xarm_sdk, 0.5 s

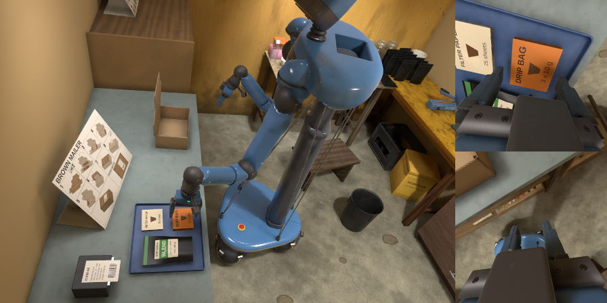R 396 -192 925, 38 1 -93, 0 -100 -1, 40. L 373 551 857, 8 9 -99, -92 -37 -10, 94. Base. Camera 211 1308 1983, 4 -72 -69, -97 -20 16
right.set_servo_cartesian([395.9, -192.1, 925.0, -179.3, -22.1, -0.3])
right.set_gripper_position(364)
left.set_servo_cartesian([373.3, 550.8, 857.0, -174.1, 3.0, -68.1])
left.set_gripper_position(846)
base.move(0.0, 0.0, 0.0)

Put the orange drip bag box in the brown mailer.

right.set_servo_cartesian([396.0, -192.3, 924.7, -179.3, -22.1, -0.3])
left.set_servo_cartesian([374.8, 552.1, 818.6, -179.7, 0.1, -68.2])
left.set_gripper_position(819)
